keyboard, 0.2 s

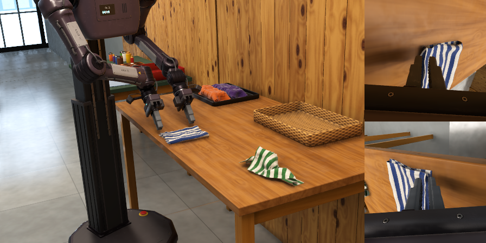R -128 554 1699, 27 75 -61, -30 67 68, 9. L 4 552 1751, 27 74 -61, 30 -67 -68, 10. Base. Camera 588, -2 30 95, 100 6 0

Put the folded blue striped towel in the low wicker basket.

R> a1 r7 w2 i1 j1 z11 L> a1 r7 w2 i2 j1 z10
